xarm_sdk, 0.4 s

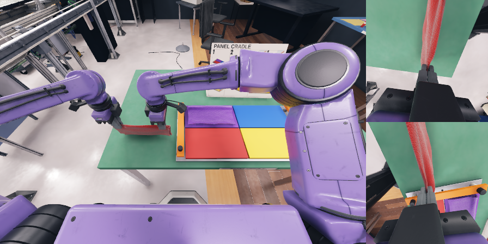R 414 89 127, 0 0 -100, 100 -2 0, 5. L 418 279 127, 1 0 -100, -100 2 -1, 6. Base. Head 0 54. Camera 123 1 560, 58 0 -81, 0 -100 0
right.set_servo_cartesian([413.6, 89.1, 126.7, -179.8, -0.1, 88.6])
right.set_gripper_position(48)
left.set_servo_cartesian([418.2, 279.2, 127.3, -179.7, 0.0, -91.4])
left.set_gripper_position(58)
base.move(0.0, 0.0, 0.0)
head.move(0.1, 54.4)

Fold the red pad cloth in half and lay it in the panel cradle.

right.set_servo_cartesian([405.7, 63.2, 192.0, -179.8, 0.2, 88.7])
right.set_gripper_position(37)
left.set_servo_cartesian([410.3, 253.0, 192.1, -179.8, 0.2, -91.4])
left.set_gripper_position(67)
